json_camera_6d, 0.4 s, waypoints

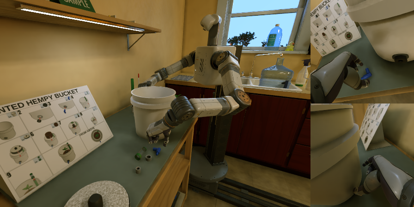R -78 72 935, 40 87 -29, -82 19 -55, 54, tips 15 0 125, 15 94 125, 6 44 74, -10 40 66, -21 39 59. L 10 175 677, 4 88 47, 96 9 -25, 33, tips 15 -14 124, 15 -79 126, 6 -43 74, -10 -40 66, -22 -39 60. Base. Camera 456, 1 -94 -34
{"right": {"position": [-0.078, 0.072, 0.935], "rotation": [0.421, -0.450, -0.787, -0.816, 0.190, -0.546], "gripper": 0.054, "thumb": [0.015, 0.000, 0.125], "index": [0.015, 0.094, 0.125], "middle": [0.006, 0.044, 0.074], "ring": [-0.010, 0.040, 0.066], "little": [-0.021, 0.039, 0.059]}, "left": {"position": [0.010, 0.175, 0.677], "rotation": [0.266, -0.460, 0.847, 0.963, 0.090, -0.253], "gripper": 0.033, "thumb": [0.015, -0.014, 0.124], "index": [0.015, -0.079, 0.126], "middle": [0.006, -0.043, 0.074], "ring": [-0.010, -0.040, 0.066], "little": [-0.022, -0.039, 0.060]}, "base": [0.000, 0.000, 0.000]}

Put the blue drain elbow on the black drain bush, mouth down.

{"right": {"position": [-0.078, 0.072, 0.935], "rotation": [0.421, -0.450, -0.787, -0.816, 0.190, -0.545], "gripper": 0.054, "thumb": [0.015, 0.000, 0.125], "index": [0.015, 0.094, 0.125], "middle": [0.006, 0.044, 0.074], "ring": [-0.010, 0.040, 0.066], "little": [-0.021, 0.039, 0.059]}, "left": {"position": [0.015, 0.179, 0.676], "rotation": [0.224, 0.014, 0.974, 0.970, 0.092, -0.225], "gripper": 0.032, "thumb": [0.015, -0.013, 0.124], "index": [0.015, -0.079, 0.126], "middle": [0.006, -0.043, 0.074], "ring": [-0.010, -0.040, 0.066], "little": [-0.021, -0.039, 0.060]}, "base": [0.000, 0.000, 0.000]}
